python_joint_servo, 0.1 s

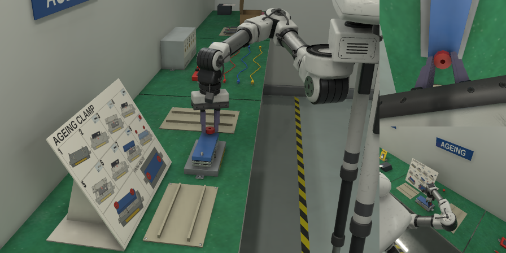R joints 67 109 -86 134 -74 80 134, 583 11 75, 0 0 -100, 93 37 0, 30. Torso joints 553. Base. Camera 361 1310 657, 20 -89 -40, -98 -21 -2
arm.servo_j([1.172, 1.894, -1.500, 2.331, -1.286, 1.397, 2.333])
arm.gripper.move(0.030)
torso.move(0.553)
base.move(0.000, 0.000, 0.000)

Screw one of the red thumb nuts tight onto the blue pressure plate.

arm.servo_j([1.175, 1.929, -1.514, 2.333, -1.270, 1.363, 2.639])
arm.gripper.move(0.045)
torso.move(0.552)
